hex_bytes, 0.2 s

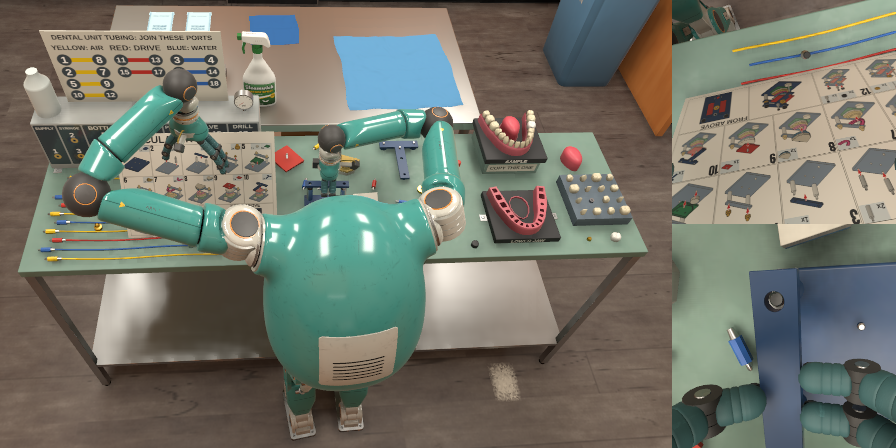R 51 1306 1098, 0 99 17, 4 17 -99, 16, tips 0 -18 129, 12 16 130, -12 16 130. L -285 1081 972, 0 100 -1, -98 0 18, 126, tips 0 75 145, 12 -74 147, -12 -74 147. Base. Camera 1387, 5 81 59, 100 -6 0

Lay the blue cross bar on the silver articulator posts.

7FC802820800800800FCE800800800800800800800800800800800800800800800000800800800800800800800800800800800800
